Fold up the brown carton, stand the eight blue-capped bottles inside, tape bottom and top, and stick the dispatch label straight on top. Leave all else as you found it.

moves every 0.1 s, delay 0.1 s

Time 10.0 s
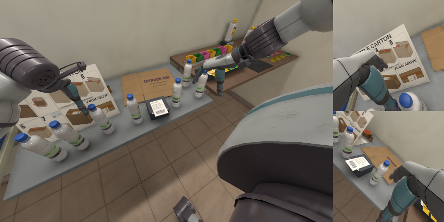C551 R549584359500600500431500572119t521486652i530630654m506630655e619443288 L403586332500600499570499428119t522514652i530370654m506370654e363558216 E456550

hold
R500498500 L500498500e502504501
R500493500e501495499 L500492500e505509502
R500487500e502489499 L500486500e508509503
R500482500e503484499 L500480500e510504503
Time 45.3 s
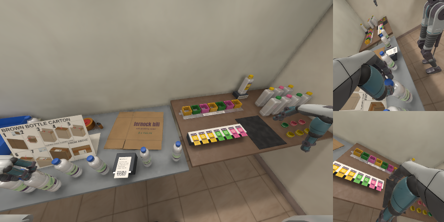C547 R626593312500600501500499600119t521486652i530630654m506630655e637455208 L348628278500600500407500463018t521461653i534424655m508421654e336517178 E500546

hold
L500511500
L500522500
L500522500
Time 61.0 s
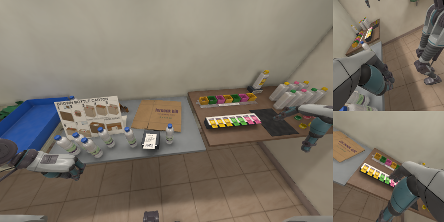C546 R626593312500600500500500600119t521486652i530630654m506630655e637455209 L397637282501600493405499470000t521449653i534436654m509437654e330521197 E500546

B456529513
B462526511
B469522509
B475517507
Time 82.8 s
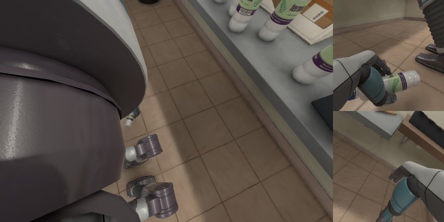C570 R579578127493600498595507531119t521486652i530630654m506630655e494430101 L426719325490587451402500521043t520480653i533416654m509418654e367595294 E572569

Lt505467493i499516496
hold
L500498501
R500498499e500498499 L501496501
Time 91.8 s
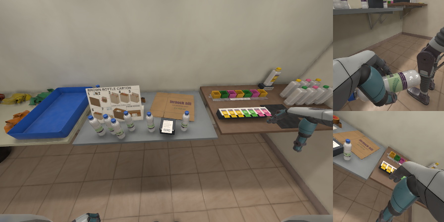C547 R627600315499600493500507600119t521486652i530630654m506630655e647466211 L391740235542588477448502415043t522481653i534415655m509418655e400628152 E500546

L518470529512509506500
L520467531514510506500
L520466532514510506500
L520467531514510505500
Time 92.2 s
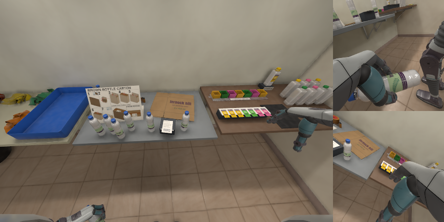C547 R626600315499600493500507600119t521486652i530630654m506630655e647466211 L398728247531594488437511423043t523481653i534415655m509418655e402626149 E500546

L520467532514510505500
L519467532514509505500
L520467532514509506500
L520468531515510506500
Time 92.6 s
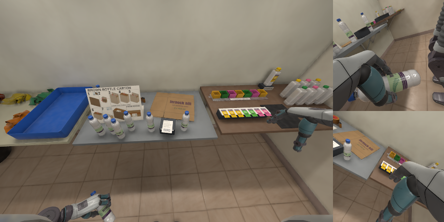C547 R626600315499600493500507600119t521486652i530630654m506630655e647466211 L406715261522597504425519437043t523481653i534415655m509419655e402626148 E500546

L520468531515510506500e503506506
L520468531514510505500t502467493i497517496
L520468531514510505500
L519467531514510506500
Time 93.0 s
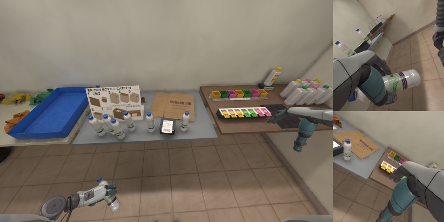C547 R626600315499600493500507600119t521486652i530630654m506630655e647466211 L415702275515596522414523454043t523481653i534415655m509419655e403628150 E500546

L519468531514510506500
L519469531514510506500
L519468531514510506500e496510517
L519469530514510506500
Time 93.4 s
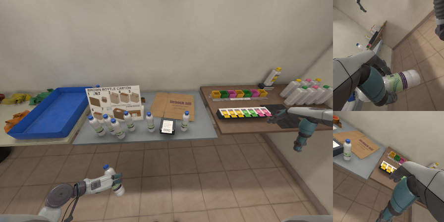C547 R626600315499600493500507600119t521486652i530630654m506630655e647466211 L423688290510591540407523472043t523481653i533415655m509419655e400631155 E500546

L519469531514510506500
L519468532515510506500t501467492
L519469531514510506500
L519469531514510506500e494511527
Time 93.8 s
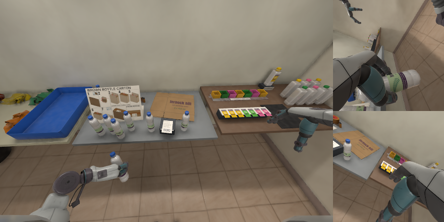C547 R626600315499600493500507600119t521486652i530630654m506630655e646466211 L431675304509582557402517491043t523481653i533415655m509419655e397635164 E500546

L518469531514510506500
L519469531514510506500
L518471531514510506500t500468493i499517495
L517472531514510505500e494509535
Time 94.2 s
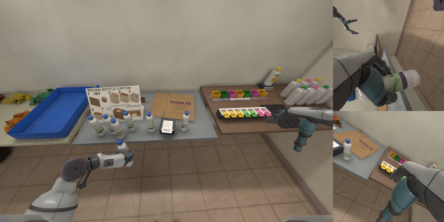C547 R626600315499600493500507600119t521486652i530630654m506630655e647466211 L439662319512570571401508509043t523480653i533415655m509419655e393639177 E500546

L514477531512508505500
L511483530509506504500
L508493529505504502500
L504501528e502507530
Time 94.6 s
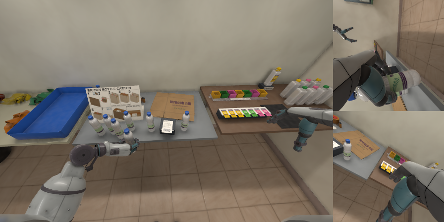C547 R626600315499600493500507600119t521486652i530630654m506630655e647466211 L446652333516557580402497521043t523480653i534415655m509418655e391643192 E500546

L502505528501501500500e505508527
L501506528e505507527
L501507527
L501506527
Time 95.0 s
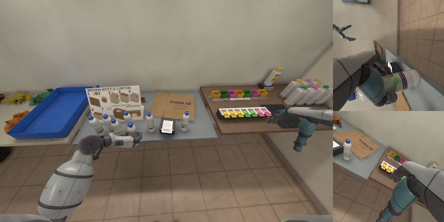C547 R626600315499600493500507600119t521486652i530630654m506630655e647466211 L447654346518556581403497523043t523480653i534415655m509418655e392646205 E500546

L501507527t499468493m499515494
L501507527
L501506525e507504523
L500505522
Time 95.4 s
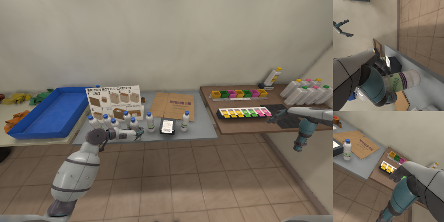C547 R626600315499600493500507600119t521486652i530630654m506630655e647466211 L447658358518556581403497524043t522480653i534415655m509418655e393647217 E500546

L501504516
L501501510
L500499504
hold
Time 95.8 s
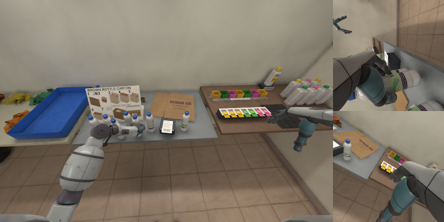C547 R626600315499600493500507600119t521486652i530630654m506630655e647466211 L448660365518556581403497523043t522480653i534415655m509418655e395648224 E500546

hold
hold
hold
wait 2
L500500499501500500500
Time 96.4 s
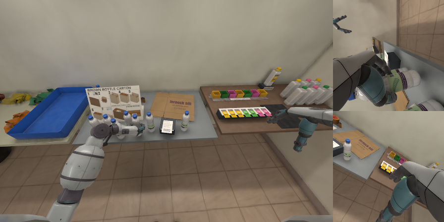C547 R626600315499600493500507600119t521486652i530630654m506630655e647466211 L448660366518556581403497523043t522480653i534415655m509418655e395648224 E500546

L500502498502500499500
L500505498502499498500
L500506499503499498500
L500506500503500498500
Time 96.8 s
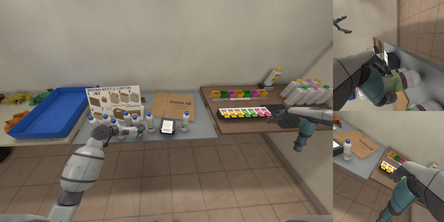C547 R626600315499600493500507600119t521486652i530630654m506630655e647466211 L448661365518554582403498523043t522480653i534415655m509418655e396649222 E500546

L499504499502500499500
L500501499
L500499499501500500500
hold
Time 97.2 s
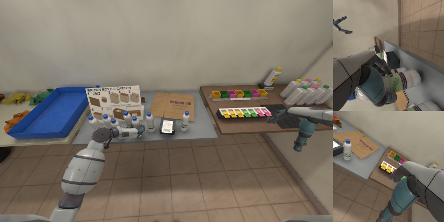C547 R626600315499600493500507600119t521486652i530630654m506630655e647466211 L447663366519551584403499522043t522480653i534415655m509418655e398650220 E500546

hold
hold
L500501500
L500503500
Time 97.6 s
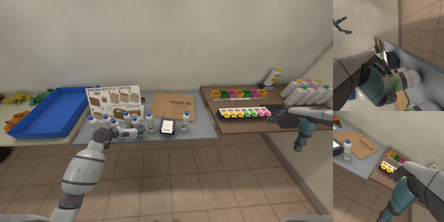C547 R626600315499600493500507600119t521486652i530630654m506630655e647466211 L447663366519550584403499522043t522480653i534415655m509418655e398650220 E500546

L501504499
L500504499
L500504499
L500504499
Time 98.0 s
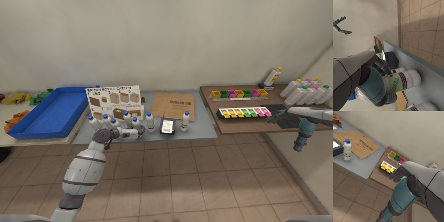C547 R626600315499600493500507600119t521486652i530630654m506630655e647466211 L447665366519550584403499523043t522480653i534415655m509418655e398650220 E500546

L500504499
L500504500
L500499499
hold
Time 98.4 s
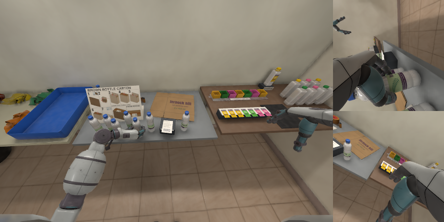C547 R626600315499600493500507600119t521486652i530630654m506630655e647466211 L447667366519550585403499522043t521480653i534415655m509418655e399650220 E500546

hold
hold
hold
hold
Lt501470494
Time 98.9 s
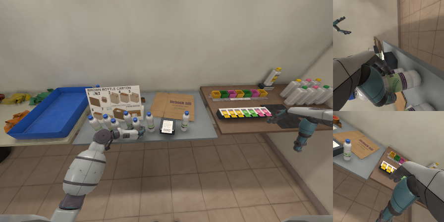C547 R626600315499600493500507600119t521486652i530630654m506630655e647466211 L447667365519550584403499523043t521480653i534415655m509418655e398650219 E500546

L500500501t500485498i499508498m500507497
Lt499500500i500499500m500501500
Lt500500499m500499500
Lt500499500i500499500
Lt500499500m500499500
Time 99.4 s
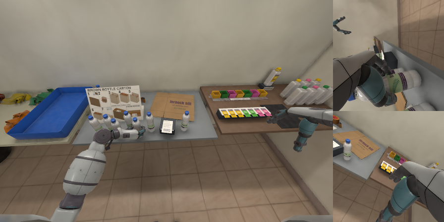C547 R626600315499600493500507600119t521486652i530630654m506630655e647466211 L447667366519550584403499523048t521484653i534414655m509417655e398650220 E500546

Lt500499500i500499500m500499500
Lt500502500i500494500m500494500
Lt500504500i500487499m500488499
Lt500507500i500487499m500485499
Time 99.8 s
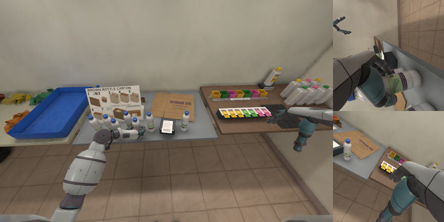C547 R626600315499600493500507600119t521486652i530630654m506630655e647466211 L447667366519550584403499523052t521485653i534411655m509414655e398650219 E500546

Lt500509500i500489500m500486500
Lt500509500i500491500m500488500
Lt500507500i500492500m500491500
Lt500503500
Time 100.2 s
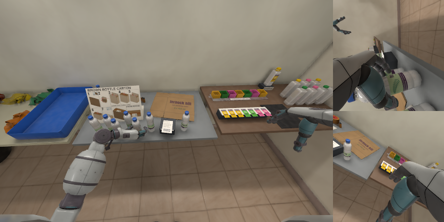C547 R626600315499600493500507600119t521486652i530630654m506630655e647466211 L447667366519550584403499523078t521495653i534396655m509396655e398650219 E500546

Lt500499500
hold
Lt500497500
Lt500497500
hold
hold
Lt500499500
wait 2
L500501500
hold
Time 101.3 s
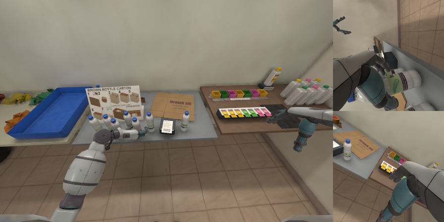C547 R626600315499600493500507600119t521486652i530630654m506630655e647466211 L447667366519550584403499523082t521494653i534391655m509391655e398650219 E500546

hold
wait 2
L500500499
L499499496
L498497491
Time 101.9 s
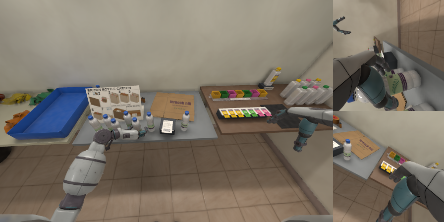C547 R626600315499600493500507600119t521486652i530630654m506630655e647466211 L447667365519550584403499523082t521494653i534391655m509391655e398650219 E500546

L497495485
L495493480
L494489477
L494486475e493495478
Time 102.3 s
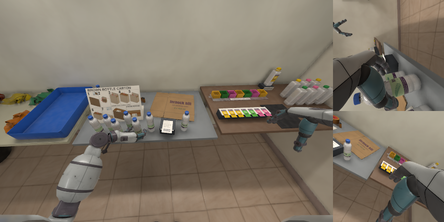C547 R626600315499600493500507600119t521486652i530630654m506630655e647466211 L446664358519550584403499522082t521494653i534391655m509391655e396649213 E500546

L495481475e493494478
L495476476e490493480
L495476480e490493485
L496484486e493495490
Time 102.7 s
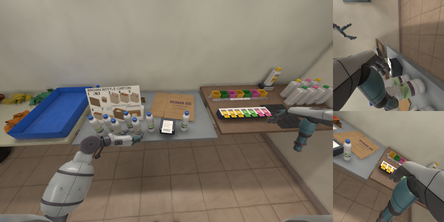C547 R626600315499600493500507600119t521486652i530630654m506630655e647466211 L444655348519550584403499522082t521494653i534391655m509391655e392646204 E500546

L498490493e497497496
L499496498
hold
hold
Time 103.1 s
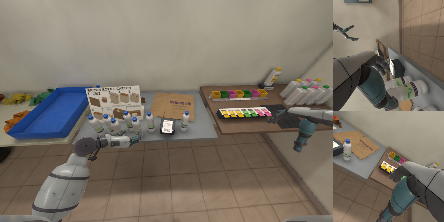C547 R626600315499600493500507600119t521486652i530630654m506630655e647466211 L443652345519550584403499523082t521494653i534391655m509391655e391645201 E500546

hold
hold
L500493500498499500500t500497500i500502500m500502500
L500483500496499500500t500494500i500506500m500506500
L501469501493498500500t500491500i500509500m500509500
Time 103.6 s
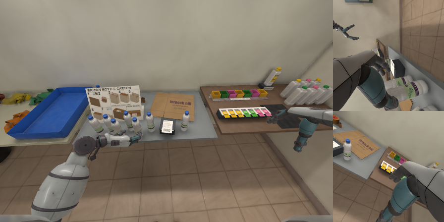C547 R626600315499600493500507600119t521486652i530630654m506630655e646466211 L443649345518552584402499522079t521492653i534392655m509392655e390644201 E500546

L502460502490496500500t500489500i500510500m500510500e487495528
L507457504488495500500t500489500i500511500m500510500e489496539
L515460507486495500500t500490500i500506500m500505500e492497548
L527471512486494500500t500498500i500505500m500506500e502501556
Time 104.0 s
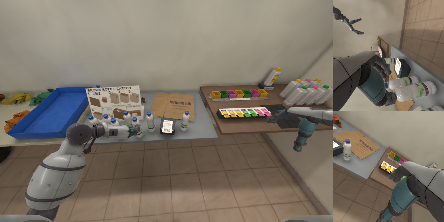C546 R627600315499600493500507600119t521486652i530630654m506630655e647466211 L445633346513564576401502516054t522479653i534405655m509405655e385643213 E500546

L538482518486494499500t500498500i500504500e514504560
L547493520486495499500t500502500i500501500m500501500e524506560
L551495522487495499500t500493499i499503499m500503499e532505560
L553497522487495500500t500499500i500501500m500501500e538504558
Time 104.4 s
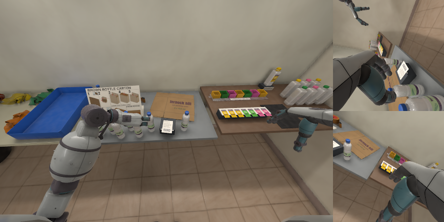C547 R627600315499600493500507600119t521486652i530630654m506630655e647466211 L462627353508578562400505507048t522477653i534409655m509409655e390644238 E500546

L552498522486495500500t500499500i500501500m500501500e542502556
L552497523486495499500t500494499i500504500m500504499e544498552
L552499522487494499500t500499500i500500501m500499500e545496548
L552498522487494500500i500499500m500499500e546494545
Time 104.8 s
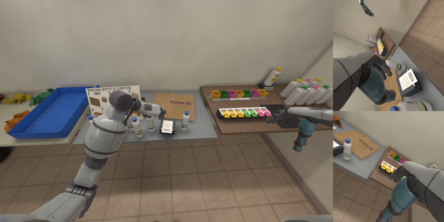C547 R626600315499600493500507600119t521486652i530630654m506630655e647466211 L484627362504589545400506497039t522472652i534412654m509412654e407644263 E500546

L552499522487495499500t500503501e544490543
L553497523487495499500e527479546
L552499522487495499500e510469549
L551499523487495499500e504463550
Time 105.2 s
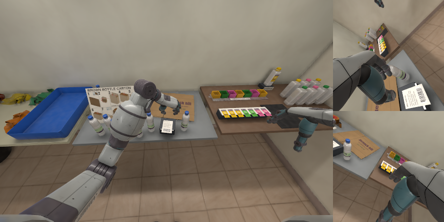C547 R626600315499600493500507600119t521486652i530630654m506630655e646466211 L506627371500597525401503488044t521474653i534410654m509410654e424639283 E500546

L550500523487495499500e505461548
L547500521488495499500e506460544
L542500519490495498500e506462538
L531500514492496498500e509474525
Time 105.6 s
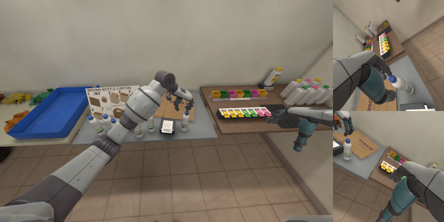C547 R626600315499600493500507600119t521486652i530630654m506630655e647466211 L527627380498600506402500480044t521474653i534410654m509410654e427622304 E500546

L519500509495498498500
L509500504498499498500
hold
hold
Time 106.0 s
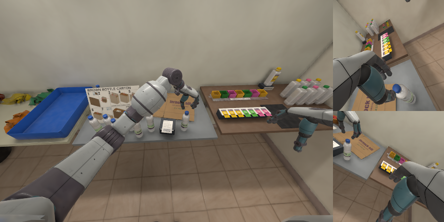C547 R626600315499600493500507600119t521486652i530630654m506630655e646466211 L535627383499600500403499476044t521474653i534410654m509410654e432614312 E500546

hold
hold
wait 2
L500501501
hold
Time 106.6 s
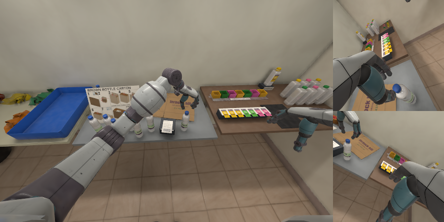C547 R626600315499600493500507600119t521486652i530630654m506630655e646466211 L535627383500600500403500476044t521474653i534410654m509410654e431614311 E500546

hold
hold
L500504499
L499510497
L498518496
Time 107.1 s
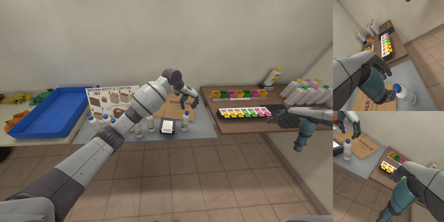C547 R626600315499600493500507600119t521486652i530630654m506630655e647466211 L535628383500600500403500476044t521474653i534410654m509410654e431615311 E500546

L498521497t500497500i500501500m500501500
L500520498t500494500i500504500m500505500
L500516499t500494500i500504500
L500509500t500495500i500504500m500505500
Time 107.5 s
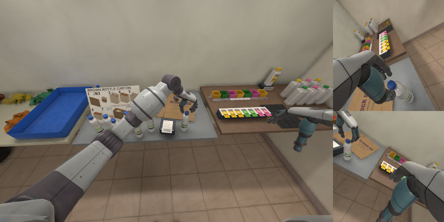C547 R626600315499600493500507600119t521486652i530630654m506630655e647466211 L534636382500600500403500476040t522472653i534411654m509412654e430618308 E500546

L500504500t500496500i500504500m500505500
Lt500496500i500504500m500505500
Lt500496500i500504500m500505500
Lt500496500i500504500m500505500
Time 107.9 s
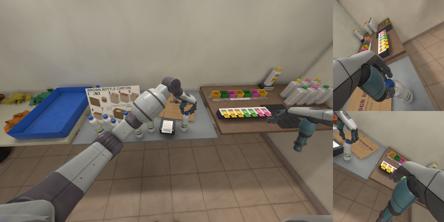C547 R626600315499600493500507600119t521486652i530630654m506630655e647466211 L534639382500600500403500476028t522466653i534417654m509419654e430619307 E500546

Lt500496500i500504500m500499500
Lt499500500i500504500m500499500
L500500500i500504500
Lt500493498i499502499m500504499
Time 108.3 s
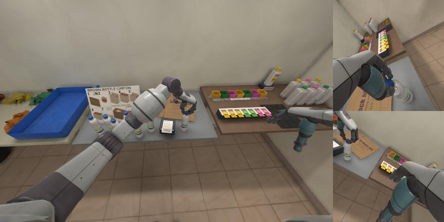C547 R626600315499600493500507600119t521486652i530630654m506630655e647466211 L534638382500600500403500476023t522463654i534421655m509419655e430619307 E500546

Lt502482495i499506498m499509497
Lt503476493i498508497m499511496
Lt502479493i499509497
Lt502479493i499510497m500511496
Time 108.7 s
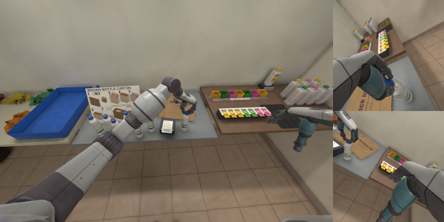C547 R626600315499600493500507600119t521486652i530630654m506630655e646466211 L534639382500600500403500476019t522460653i534422654m509420654e430619307 E500546

hold
Lt502478493i498510497m500512495
hold
Lt502477492
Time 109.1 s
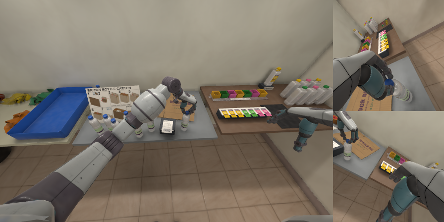C547 R626600315499600493500507600119t521486652i530630654m506630655e647466211 L534639382500600500403500476018t522460653i534422654m509420654e430619307 E500546

Li498511497
Lt503476492m499513495
L500499499
Lt503475491i498512496
hold
Lt503474491m499514495
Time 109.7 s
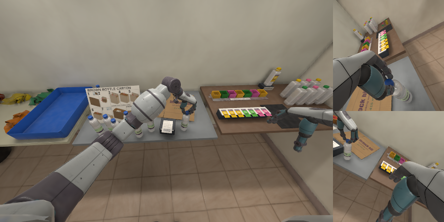C547 R626600315499600493500507600119t521486652i530630654m506630655e647466211 L534638381500600500403500476018t522460653i533422654m509421654e430619307 E500546

Lt503473490m499514494
L501498500i498513495
L501496500t503472490m500514494
L499490500
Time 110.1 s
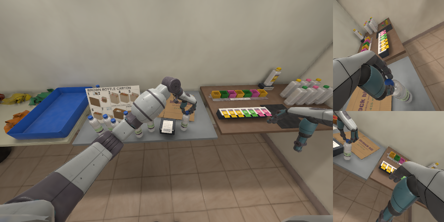C547 R626600315499600493500507600119t521486652i530630654m506630655e647466211 L534638381500600500403500476018t522460653i533423654m508421654e430619307 E500546

L497483500
L492475501
L485467501
L478461502
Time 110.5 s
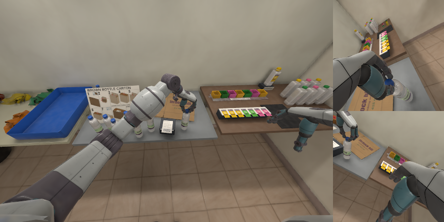C547 R626600315499600493500507600119t521486652i530630654m506630655e646466211 L533633381500600500403500476018t522460653i533422654m508421654e429617308 E500546

L471461503
L468461503
L467460503
L468459503
